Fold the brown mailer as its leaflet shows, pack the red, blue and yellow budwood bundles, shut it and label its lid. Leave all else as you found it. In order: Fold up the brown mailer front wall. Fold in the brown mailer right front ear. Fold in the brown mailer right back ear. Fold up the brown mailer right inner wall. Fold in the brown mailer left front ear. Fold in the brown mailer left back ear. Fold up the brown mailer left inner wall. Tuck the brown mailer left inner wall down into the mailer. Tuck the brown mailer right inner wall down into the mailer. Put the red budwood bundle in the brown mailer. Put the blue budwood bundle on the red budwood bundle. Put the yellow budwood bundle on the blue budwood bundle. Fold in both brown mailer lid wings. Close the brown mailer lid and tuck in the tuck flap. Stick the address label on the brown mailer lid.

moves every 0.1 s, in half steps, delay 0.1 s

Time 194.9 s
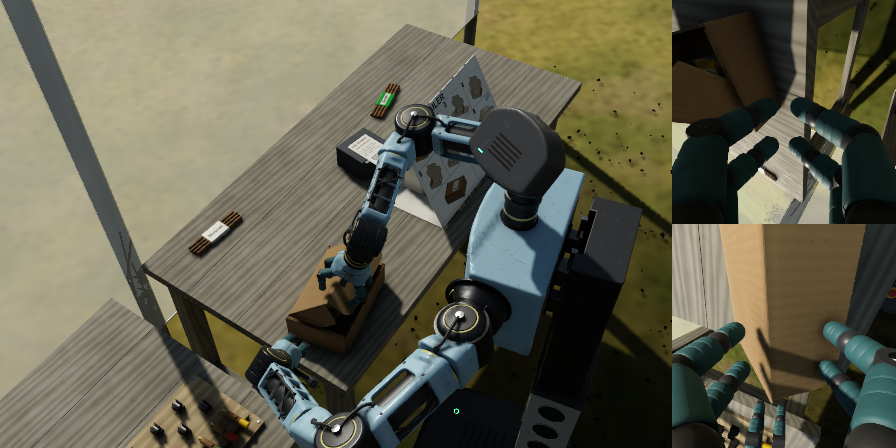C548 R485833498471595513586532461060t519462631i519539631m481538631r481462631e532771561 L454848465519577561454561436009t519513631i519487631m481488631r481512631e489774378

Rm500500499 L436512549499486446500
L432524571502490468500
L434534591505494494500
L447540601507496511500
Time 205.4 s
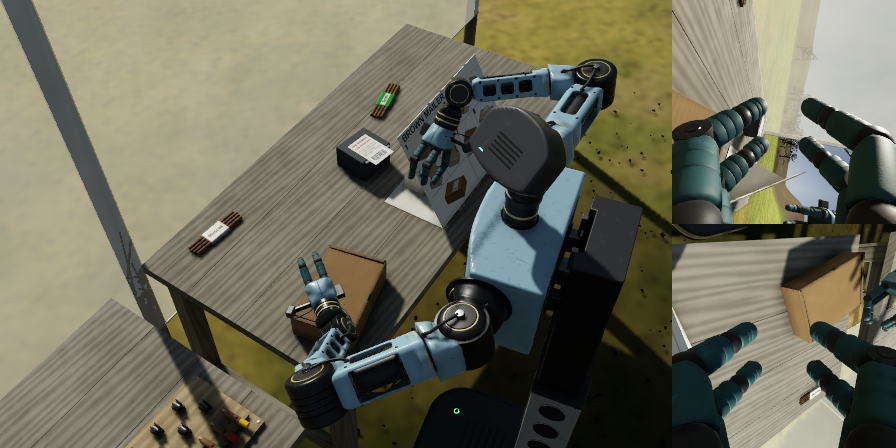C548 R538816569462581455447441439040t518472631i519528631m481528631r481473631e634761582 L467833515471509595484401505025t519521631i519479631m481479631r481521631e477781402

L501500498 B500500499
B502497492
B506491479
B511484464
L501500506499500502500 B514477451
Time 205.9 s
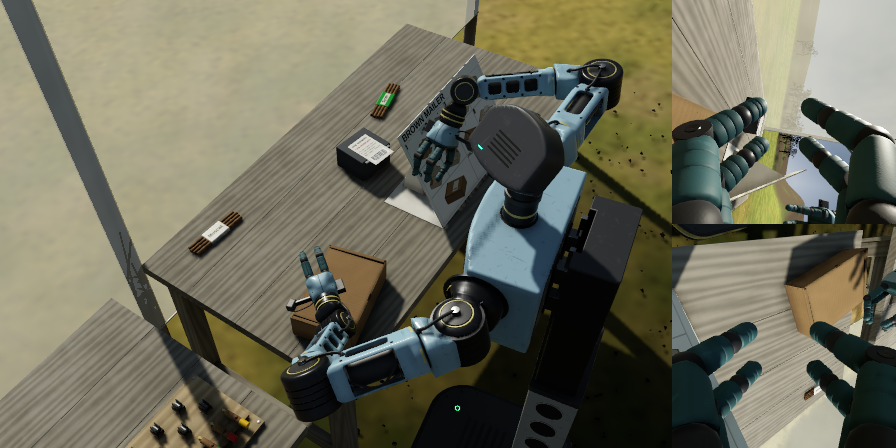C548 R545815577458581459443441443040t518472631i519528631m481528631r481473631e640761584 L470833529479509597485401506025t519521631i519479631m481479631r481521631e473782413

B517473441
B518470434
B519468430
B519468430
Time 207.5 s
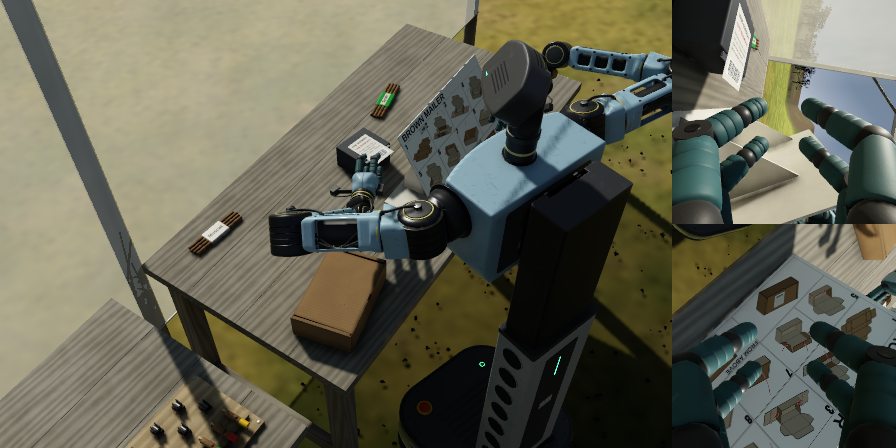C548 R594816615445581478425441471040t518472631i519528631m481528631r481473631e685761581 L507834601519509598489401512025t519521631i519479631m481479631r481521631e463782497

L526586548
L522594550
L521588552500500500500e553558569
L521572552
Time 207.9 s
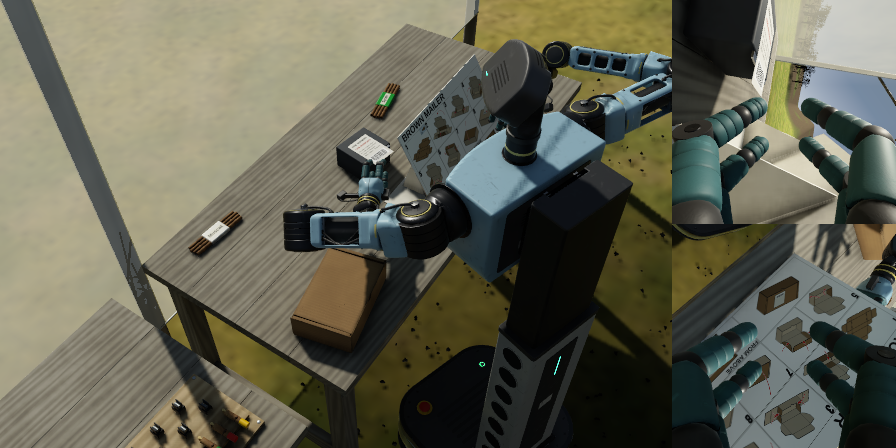C548 R594816615445581478425441471040t518472631i519528631m481528631r481473631e685761581 L511851611520509598489401511025t519521631i519479631m481479631r481521631e470793508

L515544537
hold
L500506503
hold
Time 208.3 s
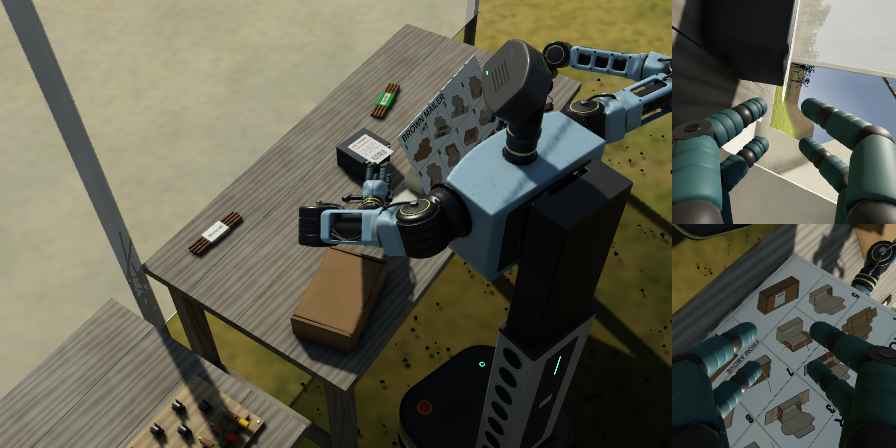C548 R594816615445581478425441471040t518472631i519528631m481528631r481473631e685761581 L513855615520509598489401511025t519521631i519479631m481479631r481521631e475797514

hold
hold
L506500518
L512502537
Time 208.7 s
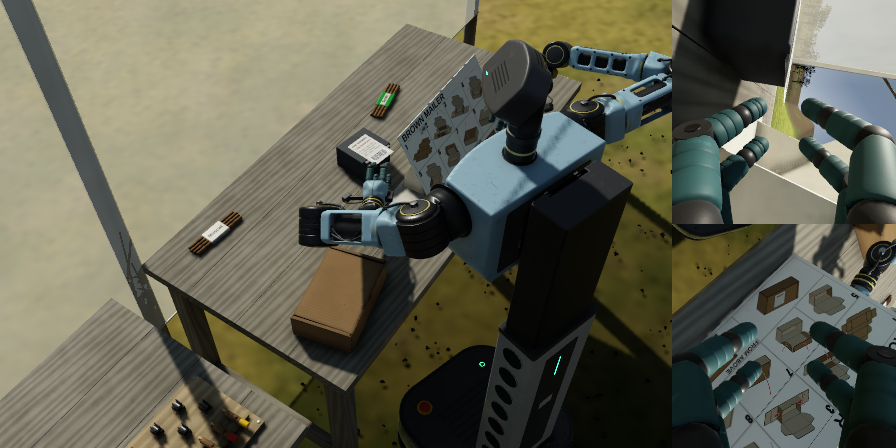C548 R594816615445581478425441471040t518472631i519528631m481528631r481473631e685761581 L513856616519509598489401511025t519521631i519479631m481479631r481521631e476797514

L518502549
L518502552
L516502545
L514500541
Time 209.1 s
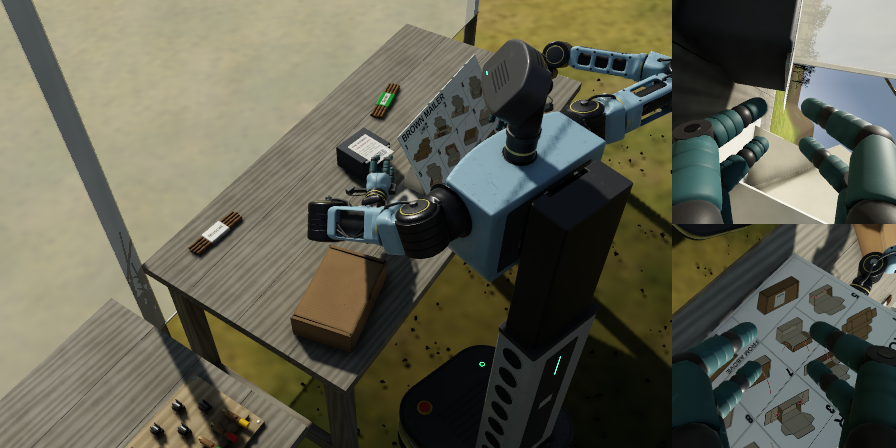C548 R594816615445581478425441471040t518472631i519528631m481528631r481473631e685761581 L516856626520509598489401511025t519521631i519479631m481479631r481521631e481799520

L512498537
L513498533
L508498522
hold
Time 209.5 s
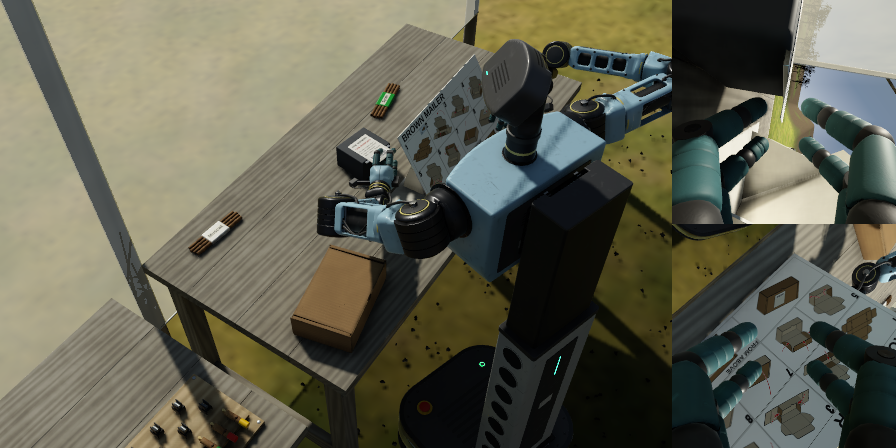C548 R594816615445581478425441471040t518472631i519528631m481528631r481473631e685761581 L518856631520509598489401511025t519521631i519479631m481479631r481521631e486800524

hold
hold
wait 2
Lt500495500i500506500m500505500r500495500
hold
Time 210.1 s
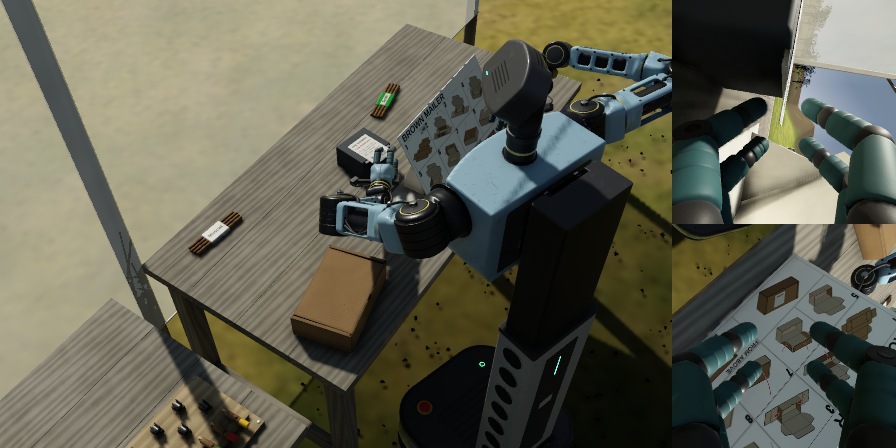C548 R594816615445581478425441471040t518472631i519528631m481528631r481473631e685761581 L518856632519509598489401511024t519520631i519480631m481480631r481520631e486800525

hold
Lt500495500i500506500m500505500r500495500
Lt500495500i500506500m500505500r500495500
Li500506500m500505500r500495500
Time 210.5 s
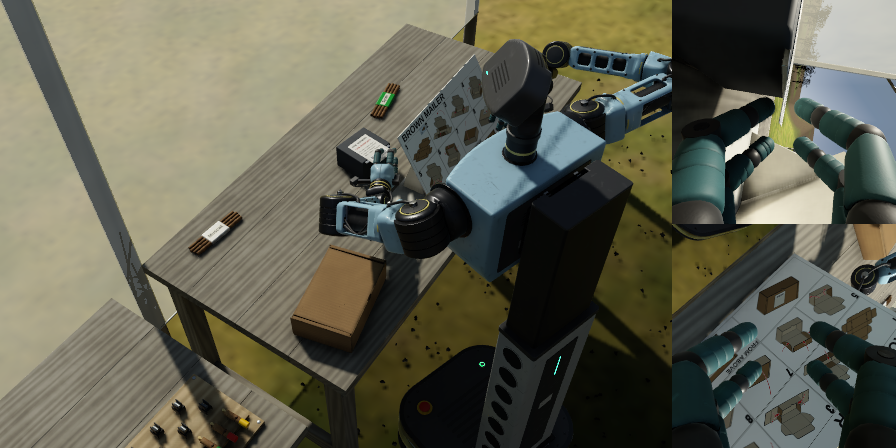C548 R594816615445581478425441471040t518472631i519528631m481528631r481473631e685761581 L518856632519509598489401511010t519514631i519487631m481486631r481515631e486800525

Lt500495500i500506500m500505500r500495500
Lt500495500i500506500m500505500r500495500
Li500506500m500505500r500495500
Lt500495500m500505500r500495500
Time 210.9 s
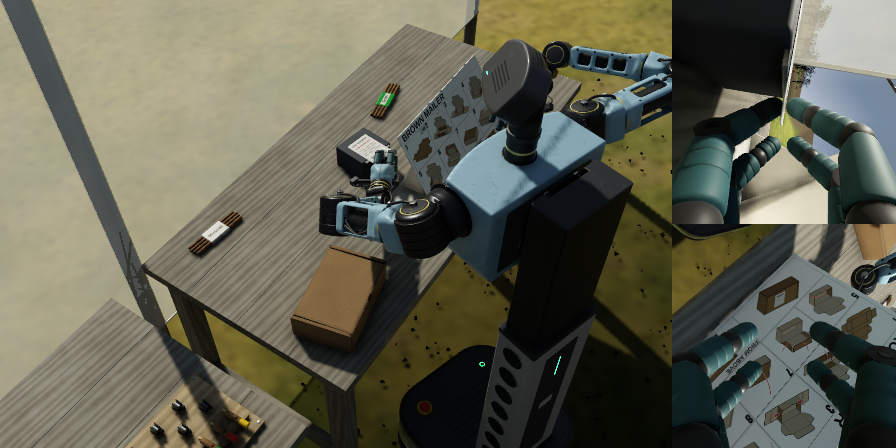C548 R594816615445581478425441471040t518472631i519528631m481528631r481473631e685761581 L518856632519509598489401511000t519508631i519493632m481491631r481509631e486800525

Lt500499500m500505500r500495500
Lt500497498i500505497m500503498r500497498
Lt500494497i500511495m500508496r500493496
Lt500491495i500515492m500511493r500489493
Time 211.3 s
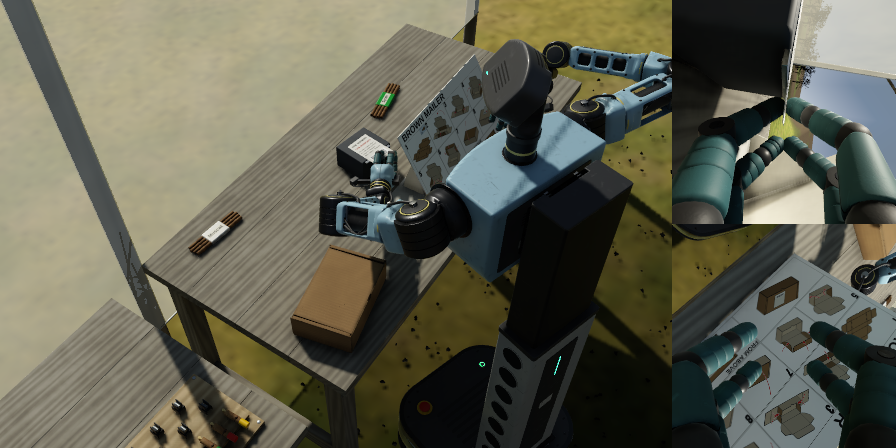C548 R594816615445581478425441471040t518472631i519528631m481528631r481473631e685761581 L518856632519509598489401511000t519508631i519494631m481494630r481506630e486800525

Li500514493m500511494r500489494
Lt500491496
hold
Lt500492497
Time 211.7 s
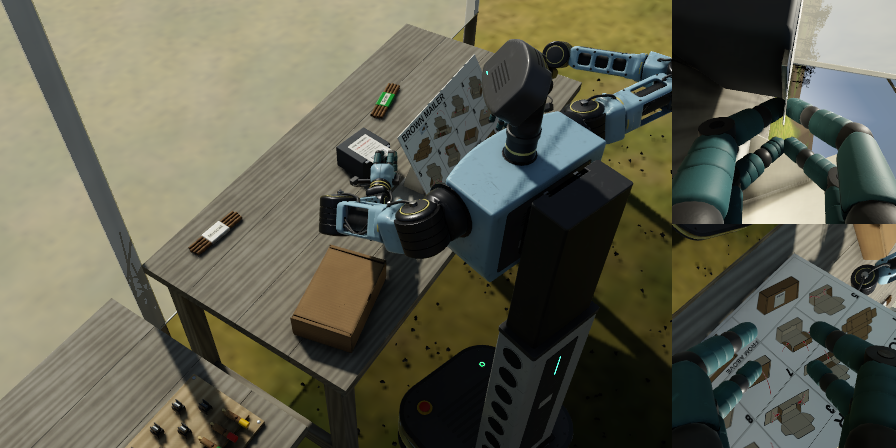C548 R594816615445581478425441471040t518472631i519528631m481528631r481473631e685761581 L518856632519509598489401511000t519507630i519495631m481494630r481506630e486800525

L499500494
hold
hold
L502488491
L503474490
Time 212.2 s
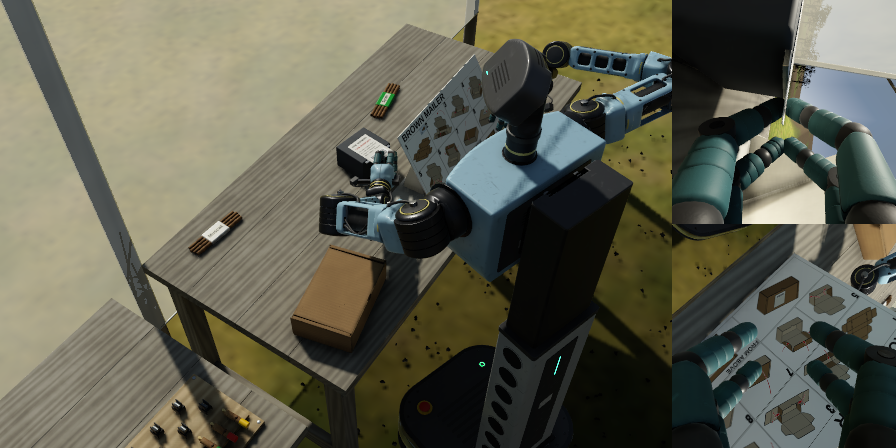C548 R594816615445581478425441471040t518472631i519528631m481528631r481473631e685761581 L518856632519509598489401511000t519507631i519495631m481494630r481506630e486800524

L502456491
L498442493e471468492
L490434500e469460494
L483432502e469458494
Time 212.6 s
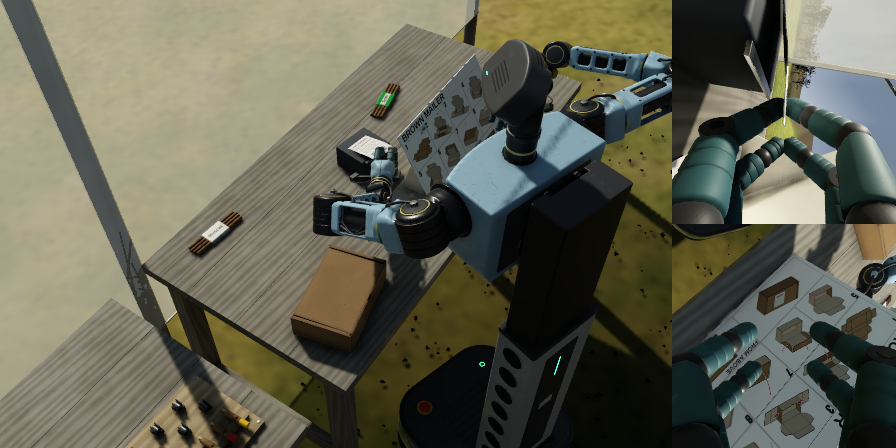C548 R594816615445581478425441470040t518472631i519528631m481528631r481473631e685761581 L518849631519509598489401512000t519507631i519495631m481494630r481506630e481795523

L473428502e466454489
L464424497
L454422482
L444424461
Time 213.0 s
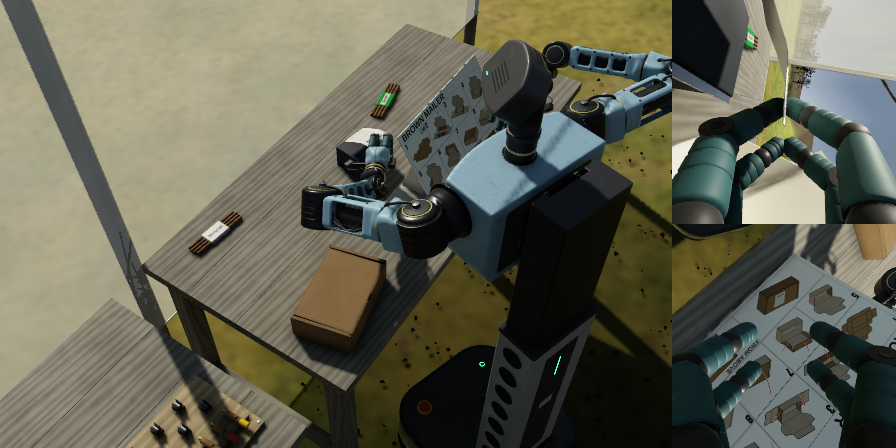C548 R594816615445581478425441471040t518472631i519528631m481528631r481473631e685762581 L513837631519510598489401512000t519507631i519495631m481494630r481506630e474787519

L439436435
L441448413e448458414
L444460396e452460399
L450466395e461468396
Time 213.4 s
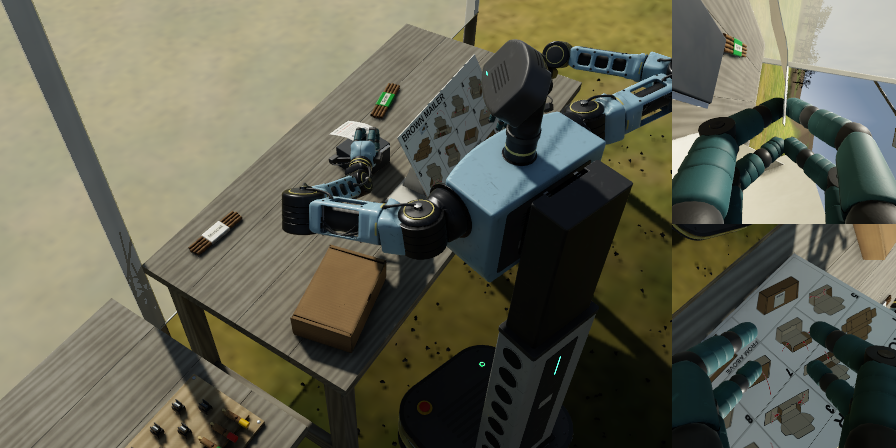C548 R594816615445581478425441471040t518472631i519528631m481528631r481473631e685761581 L503826620519510598489401512000t519507631i519495631m481494630r481506630e464779505

L466478423e476480423
L484490459e489490461
hold
hold
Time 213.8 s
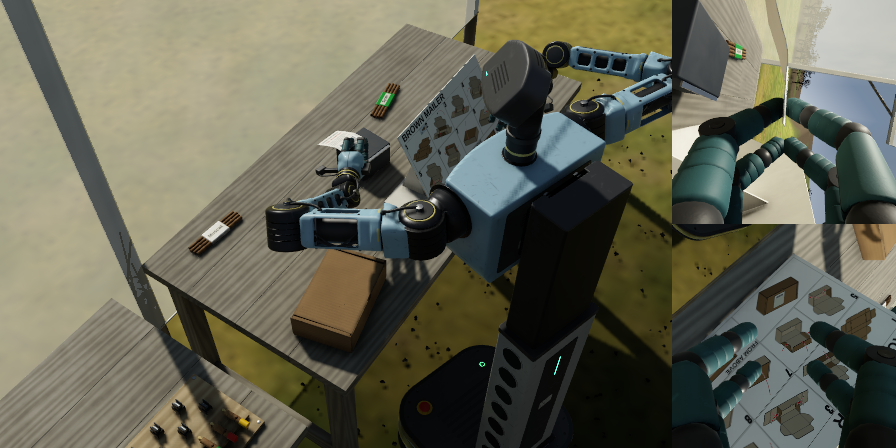C548 R594816614445581478425441471040t518472631i519528631m481528631r481473631e685761581 L497823608519509598489401512000t519507631i519495631m481494630r481506630e461776495

hold
hold
B499501504
B496504514
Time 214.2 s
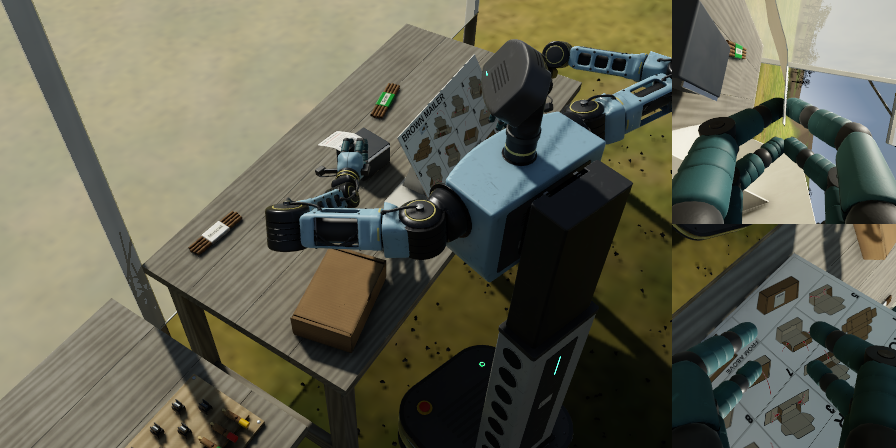C548 R593816615445581478425441470040t518472631i519528631m481528631r481473631e684761581 L497823608519509598489401511000t519507631i519495631m481494630r481506630e461776495

B492509529
L498498493 B488513544
B484516556
B481519564
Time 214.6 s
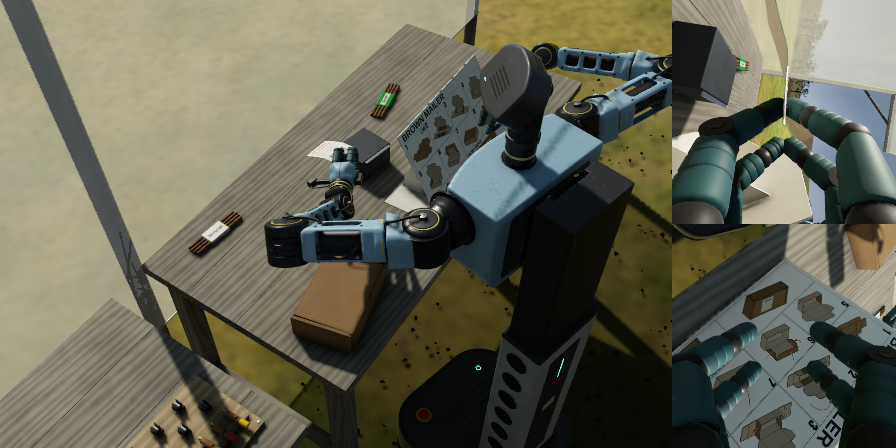C548 R581816609448581473428441463040t518472631i519528631m481528631r481473631e673761586 L486823593509509599488401510000t519507631i519495631m481494630r481506630e462776472

R501498496 B480520569
B480520570
B481519568
B483517562
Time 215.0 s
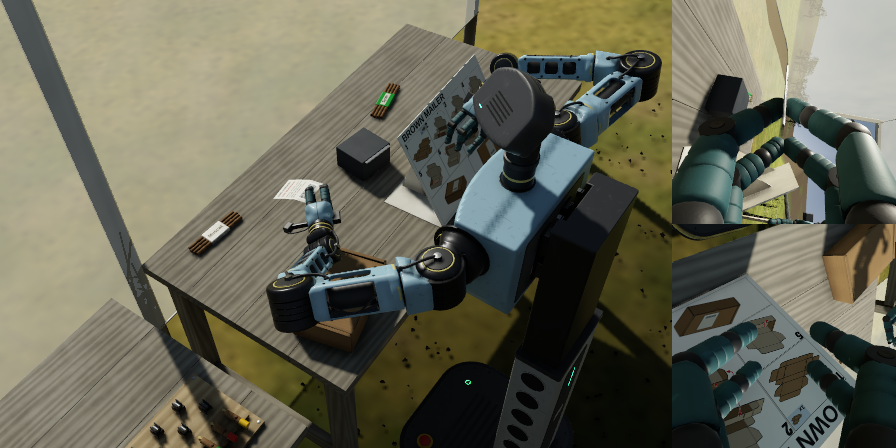C548 R555816591456581461439441447040t518472631i519528631m481528631r481473631e652761590 L466823553486509599486401507000t519507631i519495631m481494630r481506630e470776434

B486514552
B489511540
B493508525
B497503510
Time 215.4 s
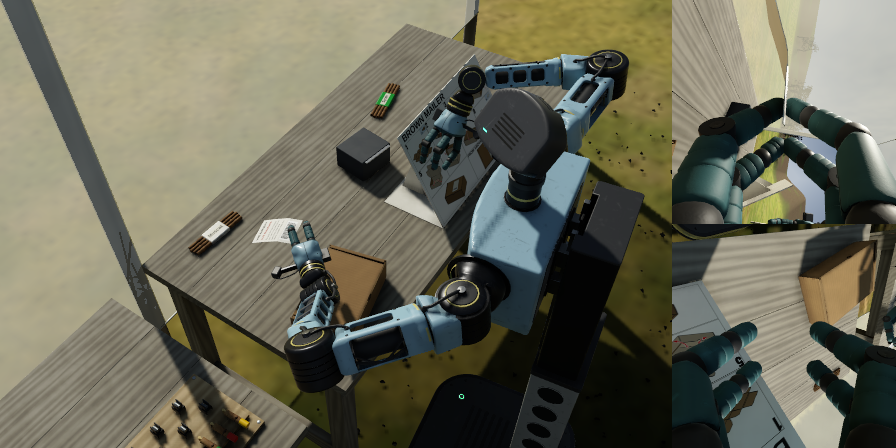C548 R543815579461581456446441440040t518472631i519528631m481528631r481473631e640761591 L460823530473509596485401505000t519507631i519495631m481494630r481506630e479776413

hold
hold
hold
hold
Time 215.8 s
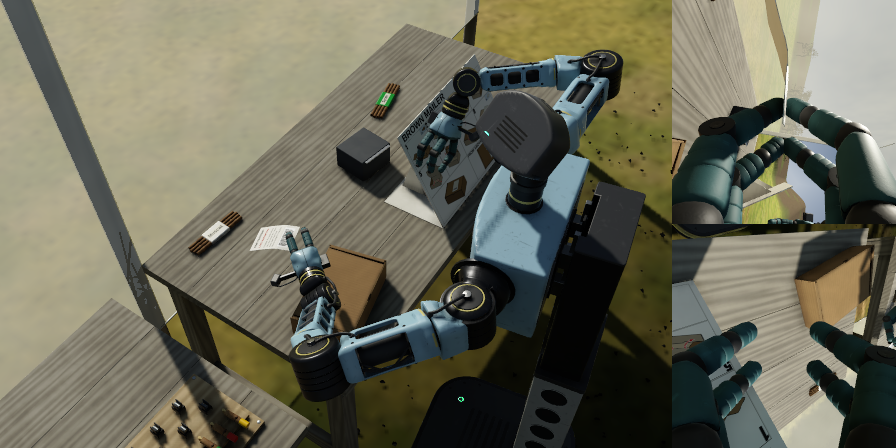C548 R543816580461581456446441440040t518472631i519528631m481528631r481473631e640761591 L460823531473509596485401505000t519507631i519495631m481494630r481506630e479776413

hold
hold
hold
hold
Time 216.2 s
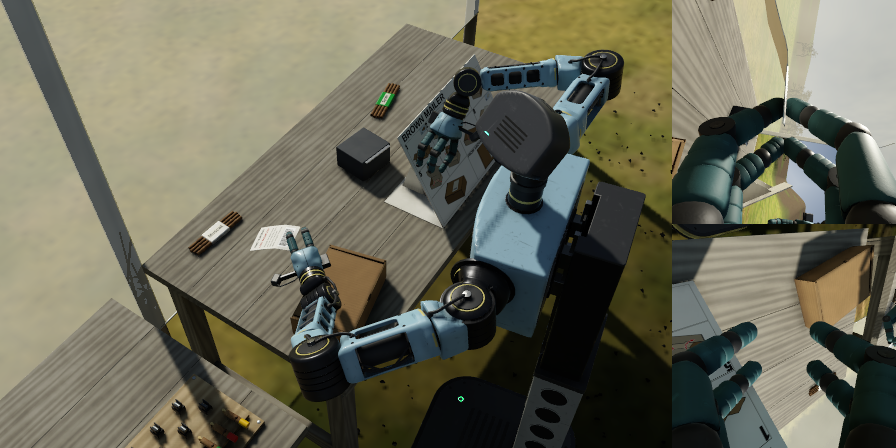C548 R543816579461581456446441440040t518472631i519528631m481528631r481473631e640761591 L460823530473509596485401505000t519507631i519495631m481494630r481506630e479776413

hold
hold
R479506458 L519500492496502489500
R456514423 L538500487493502477500
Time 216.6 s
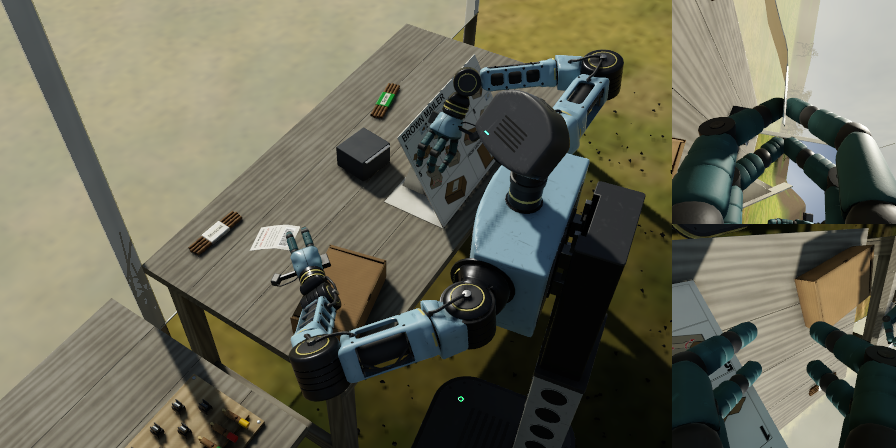C548 R542816578461581456446441440040t518472631i519528631m481528631r481473631e639762591 L461823530473510596483402506000t519507631i519495631m481494630r481506630e479776413

R432522402 L552500482489504469500
R417526405500498500500 L556500480489504466500
R403530419 L558502481489506466500
R394534435 L556502483489506466500
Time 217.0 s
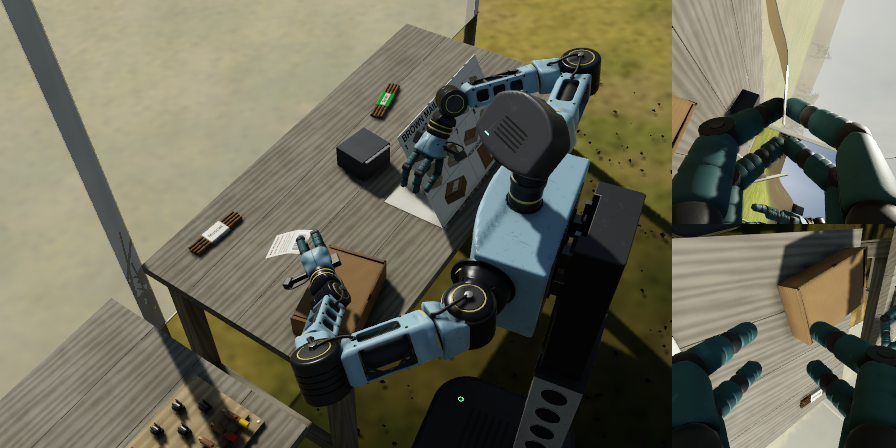C548 R526822561462581456446442439040t518472631i519528631m481528631r481473631e624766600 L471824526479523595463408514000t519507631i519495631m481494630r481506630e480773408

R387538450 L556502483489506466500
R381542461500500503500 L556500483487506467500
R381544468e364542508 L558500481487506467500
R378544471 L556502483487504465500
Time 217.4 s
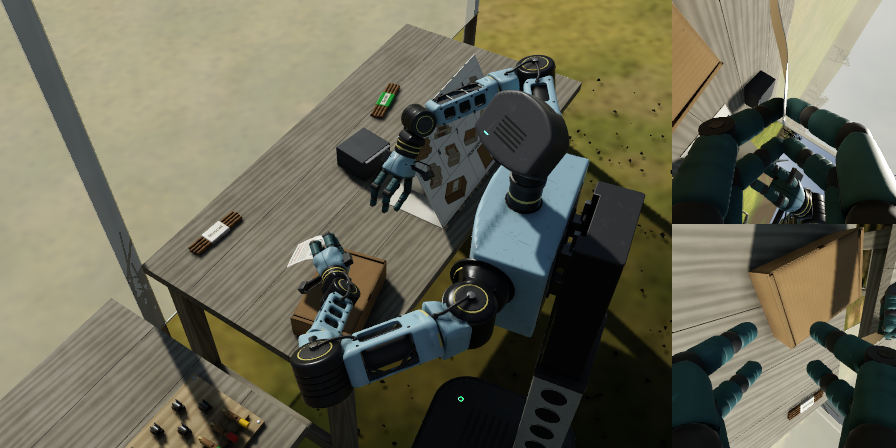C548 R506829555462581455447441439040t518472631i519528631m481528631r481473631e601775605 L481824524488533593446419522000t519507631i519495631m481494630r481506630e481768406

R377542475 L555502482487504465500
R384540476502500501500 L554502483487504467500
R419528483 L538500487492504478500
hold
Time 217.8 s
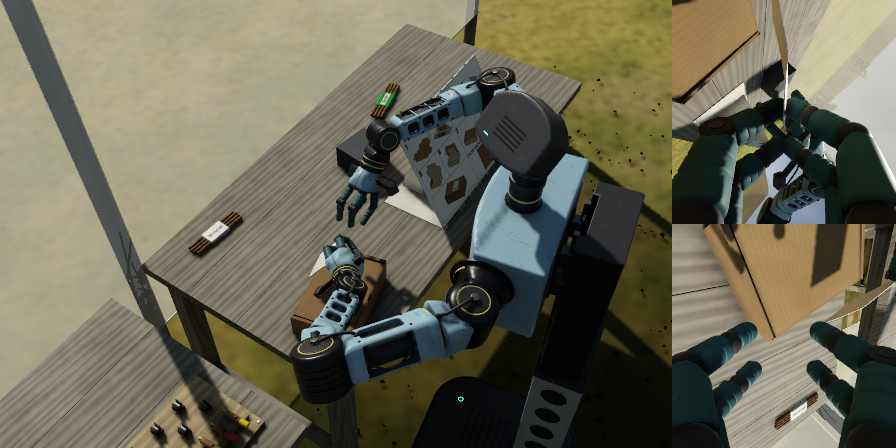C548 R489835552463581455447441439040t518472631i519528631m481528631r481473631e581780603 L488825521495541591433431527000t519507631i519495631m481494630r481506630e481764406

hold
hold
hold
R500500500
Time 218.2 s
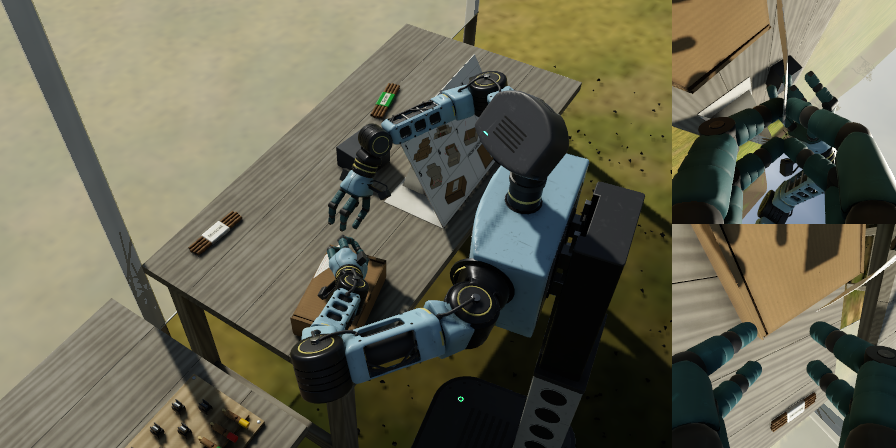C548 R487835552462581455447441439040t518472631i519528631m481528631r481473631e580781602 L489825521496541591433432528000t519507631i519495631m481494630r481506630e481763405

hold
L502500501
L503500502
hold
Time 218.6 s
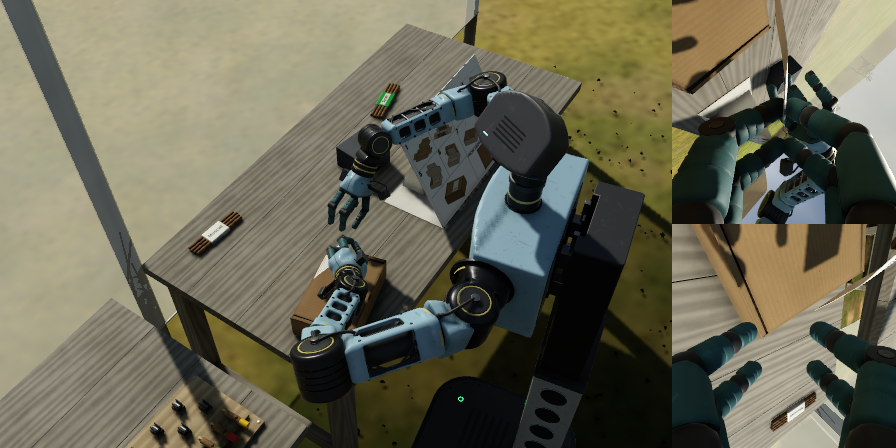C548 R487836552462581455447441439040t518472631i519528631m481528631r481473631e579781602 L489825521497541591433432528000t519507631i519495631m481494630r481506630e481763406

L502500501
hold
hold
hold
L503518500
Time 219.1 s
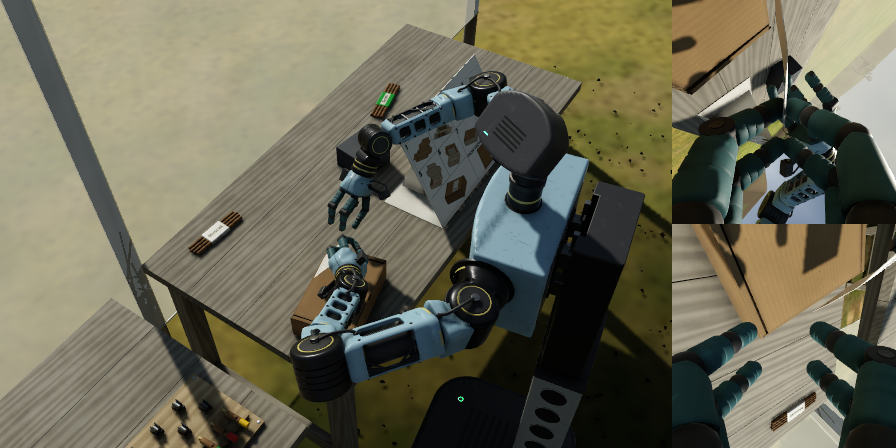C548 R487836552462581455447441439040t518472631i519528631m481528631r481473631e579781602 L489825521497541591433432528000t519507631i519495631m481494630r481506630e481763406

R501500496 L504536501
R491506475 L506550502501500498500e495540509
R481516452 L508554499e497542510
R475520435 L515552494500500497500e501542506
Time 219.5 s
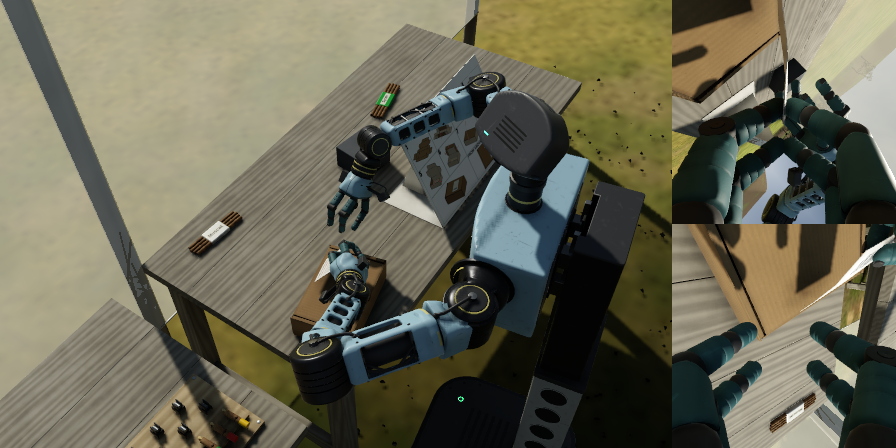C548 R485837549462581455447441439040t518472631i519528631m481528631r481473631e577782601 L490832522497541591432432528000t519507631i519495631m481494630r481506630e480770407

R474522429 L521550489
R474524429 L527548488496500495500
R476524430 L527546488496500492500
R479524436 L525544491494500485500
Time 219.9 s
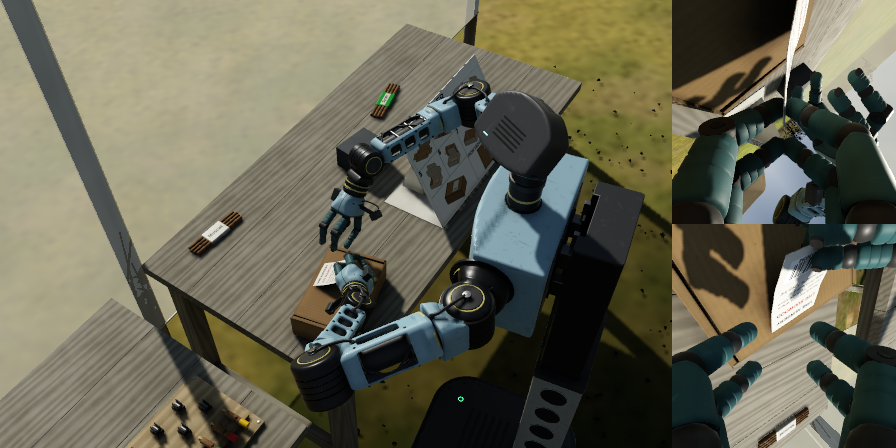C548 R480842535462581455447442438040t518472631i519528631m481528631r481473631e568785597 L494842520498542591430435529000t519507631i519495631m481494630r481506630e481776408

R481526442 L521538493492500484500
R485528451e464512475 L515524494494500488500
R489528459 L508512496
R493526469
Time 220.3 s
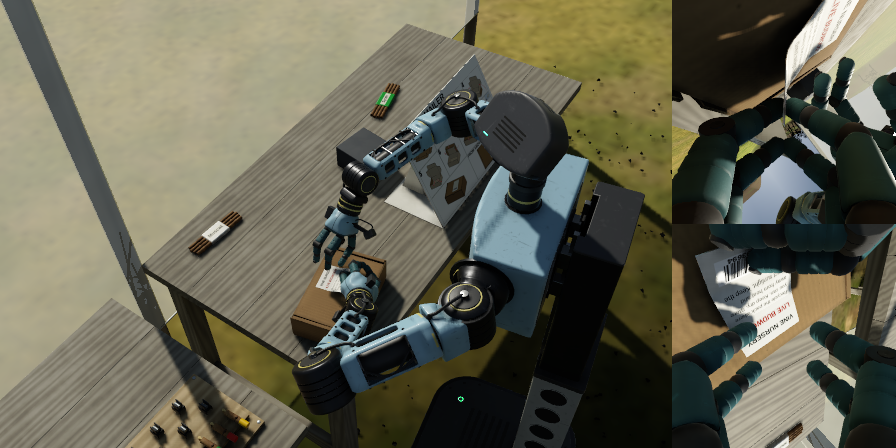C548 R477847527462581455447441438040t518472631i519528631m481528631r481473631e561787592 L496847519501545589426441531000t519507631i519495631m481494630r481506630e481779408

R498524480
R501522493
R502520497
R503514500
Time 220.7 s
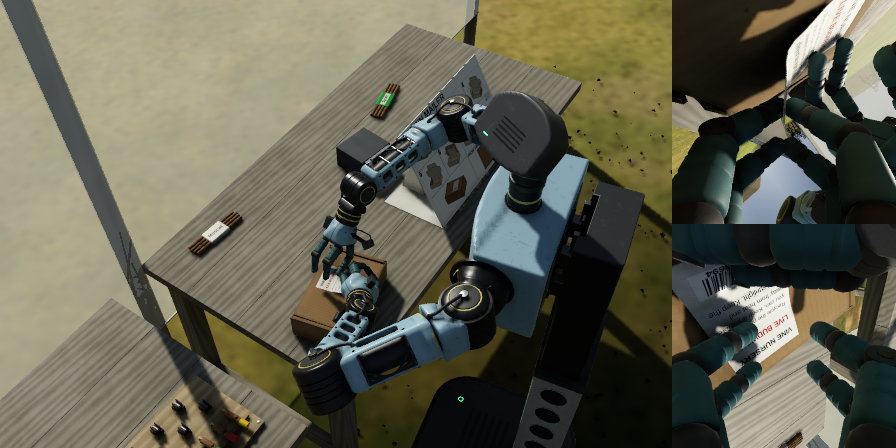C548 R476850525462581455447441439038t518474630i519528631m481528631r481473631e560789591 L496847519501545589426441531000t519507631i519495631m481494630r481506630e481779408

hold
Rt500497501r500498501
Rt500496501r500497501
Rt500495502
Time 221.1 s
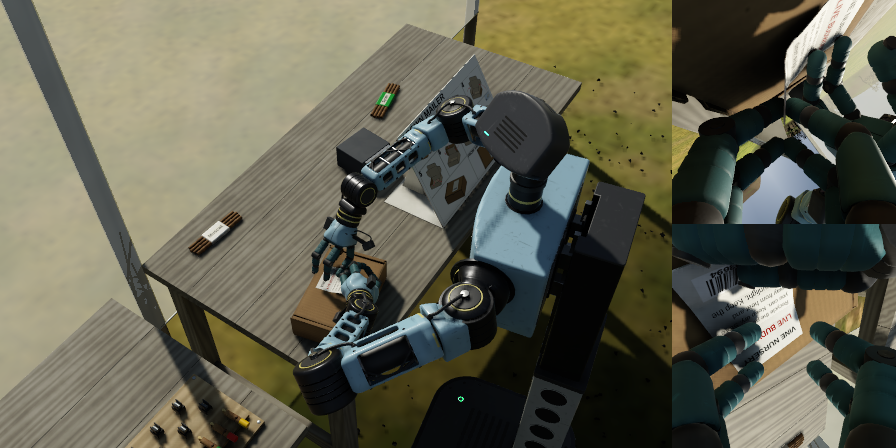C548 R476850525462581456447442438037t518475630i519528631m481528631r481475630e560790591 L496847519501545589426441531000t519507631i519495631m481494630r481506630e481779408

Rt500494502r500496501
Rr500495501 Lt500496498i500507497m500505498r500495498
Rt500493501 Lt499500500i500501500m500501500r500501500
Rt500493501r500495501 Lt500502500i500498500m500498500r500502500
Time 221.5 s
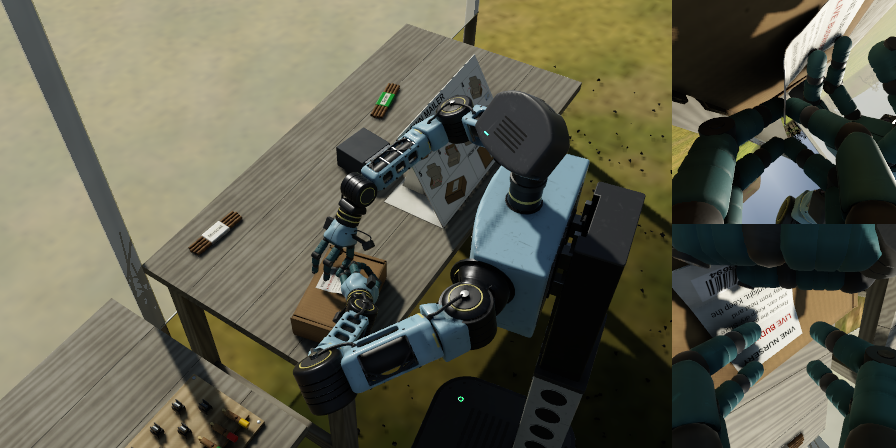C548 R476850525462581455447442438037t518475631i519528631m481528631r481474631e560789591 L496847519501545589426441531000t519507631i519495631m481494630r481507630e481779408

Rt500492501r500494501 Lt500504500i500496500m500496500r500504500
Lt500507500i500490499m500494500r500505500
Rt500491502r500494502 Li500490499m500494500r500505500
Rr500494502 Li500491499m500495501r500504501
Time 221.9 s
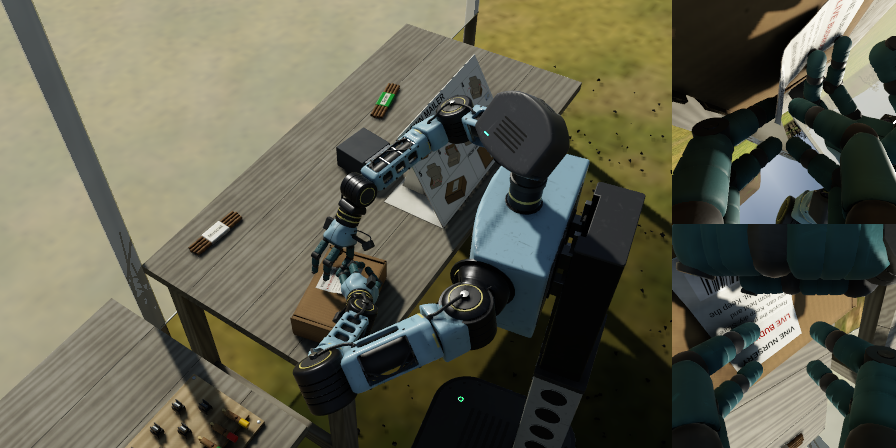C548 R476850525462581455447442438038t519474631i519528631m481528631r481473631e560789591 L496847519501545589426441531010t518513631i519487631m481489630r481511630e481779408

Rr500494502 L503498500t500501500i500494499r500503501
Rt500491501r500494501
Rr500493501 Li500497500
Rt500490501 Lm500499500
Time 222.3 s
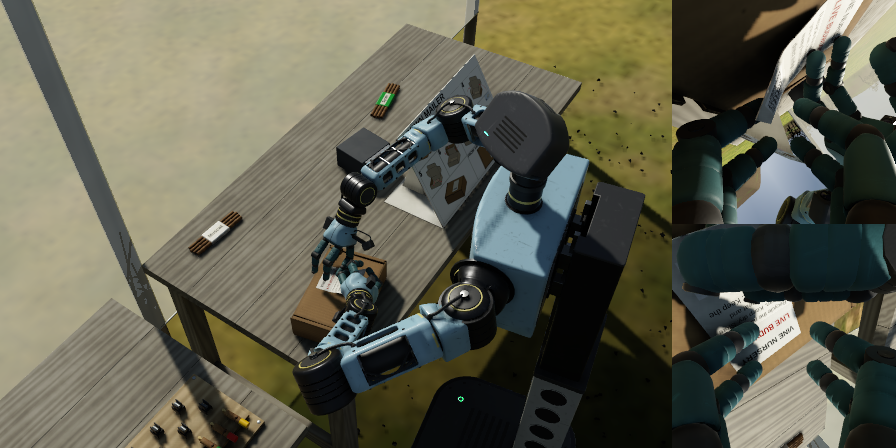C548 R476850525462581456447442439039t519473631i519528631m481528631r481473631e560789591 L496847519501545589426441531015t518515631i519483630m481486631r481514631e481779408

Li500499500
hold
Li500500501
Rt500490501r500493501 Li500501501
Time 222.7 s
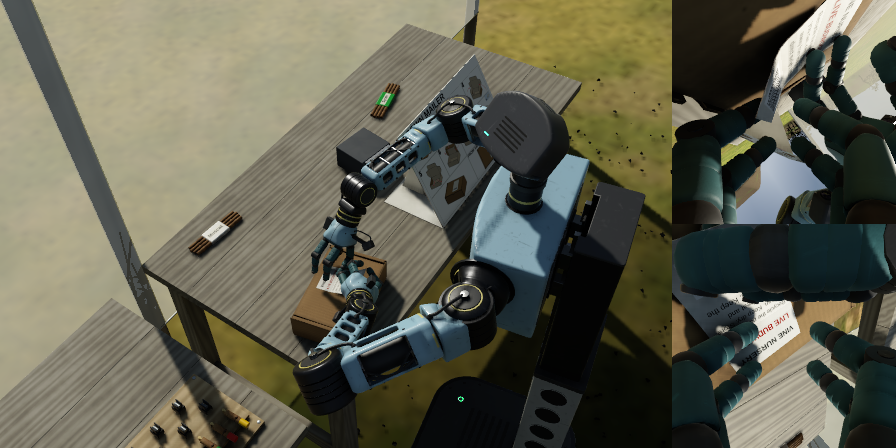C548 R476850525462581456447441439039t519472631i519528631m481528631r481473631e560789591 L496847519501545589426441531016t518515631i519482631m481486631r481514631e481779408

L504498498i500502501
L515498494i500502500
L526498490i500502500
Rr500493501 L534496486
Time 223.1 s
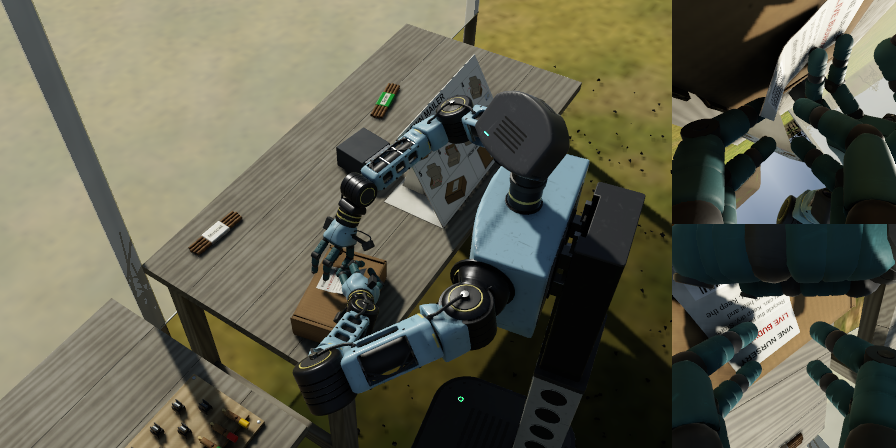C548 R476850525462581455447441439039t519473631i519528631m481528631r481472631e560789591 L497847518501545589426440531013t518515631i519486631m481486631r481514631e481779408

L540492478
L528480461i500499500
R503508500 L509466443
R506494499 L487456429
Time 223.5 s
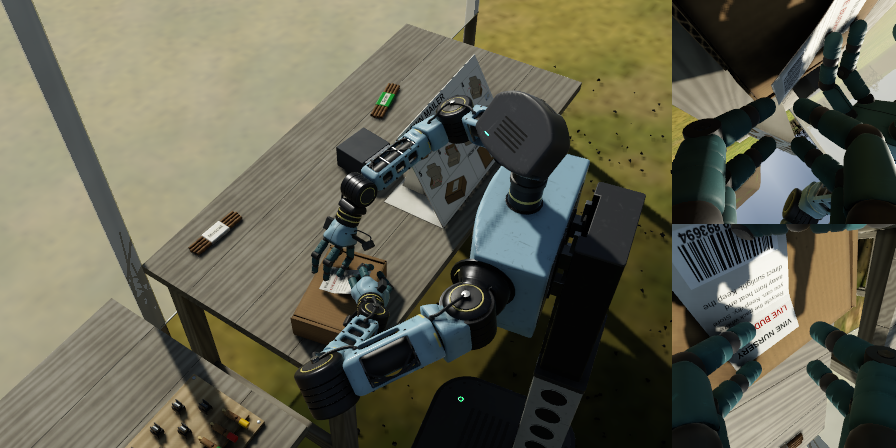C548 R476850525462581456447441438041t518470631i519528631m481528631r481472631e560789591 L502843511501545589426441531013t518515631i519485631m481486631r481514631e483777402

R511480496t500493501r500492501 L471450419
R519480479 L458444414
R524490466t500504499i500496499m500496499r500506499 L448442411
R522512469t500515497i500485496m500485496r500521495 L442442409
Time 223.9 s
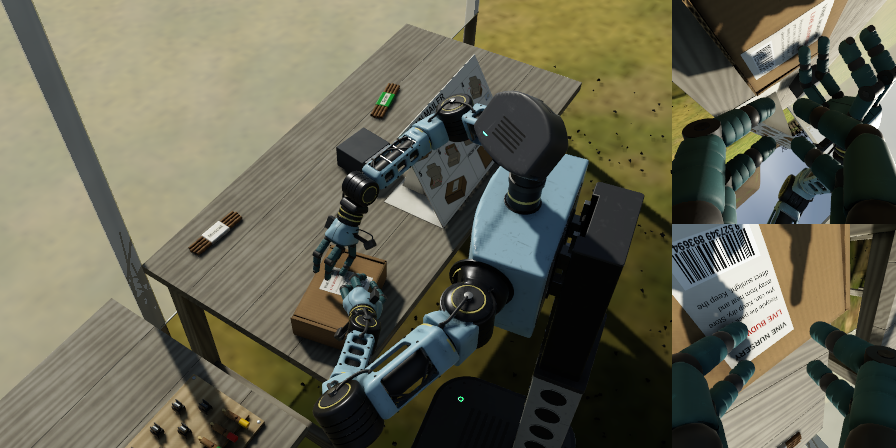C548 R479848521462581456447442438044t518467632i519526631m481526631r481468632e560789591 L494834496501545589425441531013t518515631i519485631m481486631r481514631e496771383

R514526483t500524494i500473491m500473490r500533489 L442446412
R506524495t500524492i500470487m500470487r500534486 L459462438
R503510500t500495502i500512503m500512503r500490503
R504488501t500486504 L493492492
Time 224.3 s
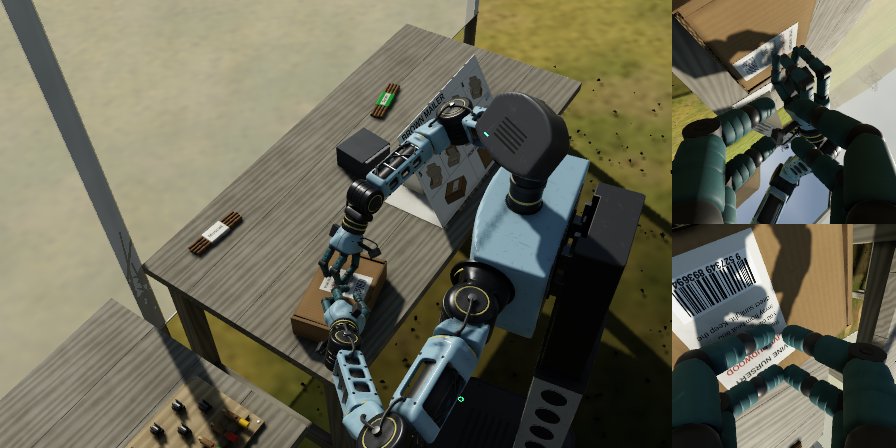C548 R480851520462581456447441438000t518488626i519503623m481507625r481493625e560791590 L487828486501545589426441531013t518515631i519485631m481486631r481514631e510770372

R510470497r500479506
R521472489
R532488482e507492508
R528512484r500498500
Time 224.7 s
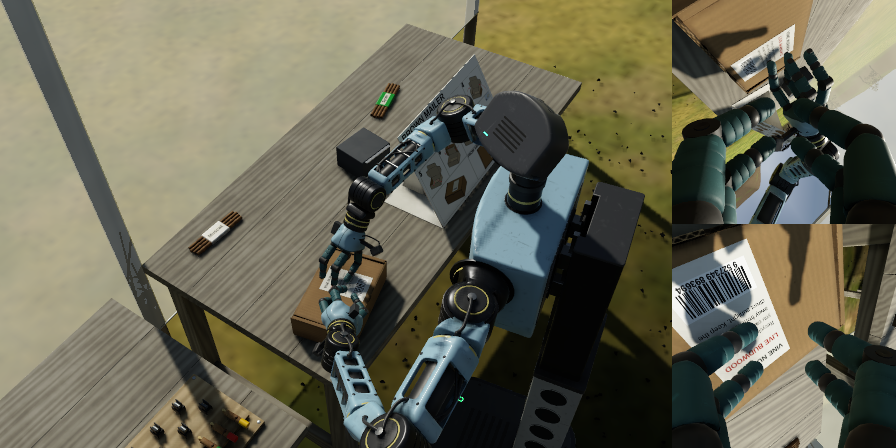C548 R483848518462581456447441438040t518472631i519528631m481528631r481473631e561789591 L487828486501545589426441531013t518515631i519485631m481486631r481514631e511770372

R517528491
R507526498
R503512500
R506490499
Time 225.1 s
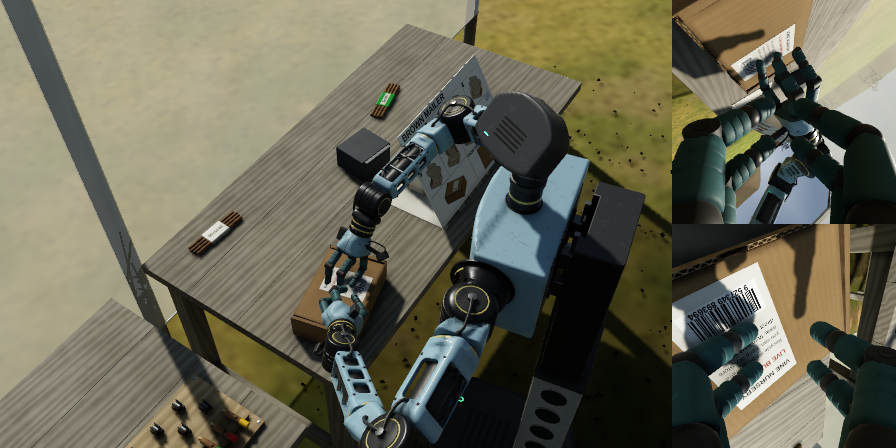C548 R484851517462581456447441438039t518473631i519528631m481528631r481474630e561790591 L487828486501545589426441531013t518515631i519485631m481486631r481514631e510770372

R511474496r500497501
R522474492
R531488489
R527512491
